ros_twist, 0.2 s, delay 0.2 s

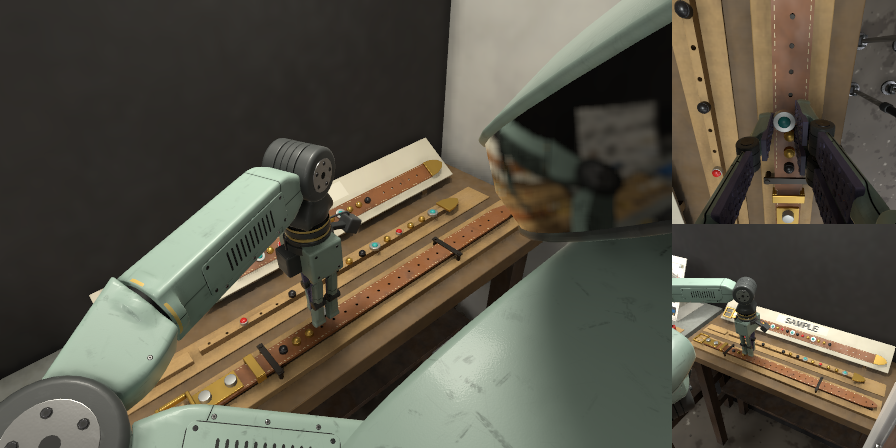R 568 -30 53, 1 0 -100, -100 0 -1, 20. Base. Camera 139 205 576, 67 -44 -60, -60 -80 -8

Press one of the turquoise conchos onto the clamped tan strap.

twist: {linear: {x: -0.002, y: 0.001, z: -0.004}, angular: {x: -0.01, y: 0.02, z: 0.00}}
gripper: {position: 0.000}
cmd_vel: {linear: {x: 0.000, y: 0.000}, angular: {z: 0.00}}
